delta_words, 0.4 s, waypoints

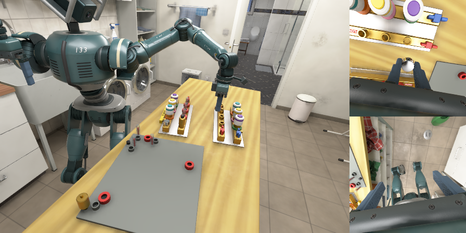R -509 232 550, 0 100 0, -100 0 5, 110. L 222 383 724, -1 100 -1, -27 -1 -96, 27. Base. Camera 1383, 3 52 85, 100 -6 0

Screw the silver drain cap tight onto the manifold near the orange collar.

R right 0 L right 94 up 19 away 115 ccw 25 close 27 B500500500
